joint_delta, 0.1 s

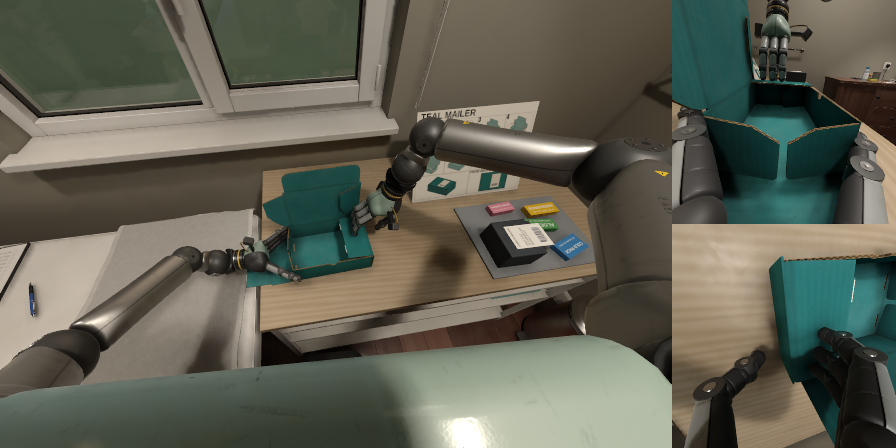R joints 82 42 -94 100 -68 1 52, 519 -141 82, -1 27 -96, -8 96 27, 56, tips 0 -31 145, 23 47 149, 0 42 149, -23 39 148. L joints 23 41 -49 75 -47 51 101, 471 84 42, 7 -100 1, -100 -7 -1, 126, tips 0 84 141, 23 -93 137, 0 -88 139, -23 -85 140. Torso joints 737. Base. Head -5 55. Camera 125 -5 672, 57 -5 -82, -9 -100 0

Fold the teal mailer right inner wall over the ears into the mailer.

R499497497497497496502486t500500500i500483498m500484498r500485498 L506496492491497509493500t500485507i500508505m500506503r500510505 B500500500 E500500
